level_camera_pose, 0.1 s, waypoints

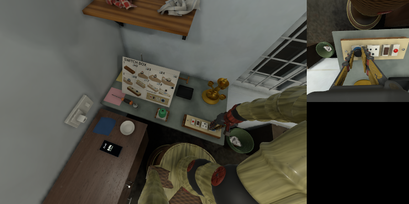R 412 777 203, 1 100 1, -94 1 33, 24. Base. Camera 859, 0 89 45, 100 0 0
R603694301501600501406501533024 B500500500

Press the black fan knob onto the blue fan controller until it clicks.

R603697301501600501406501533000
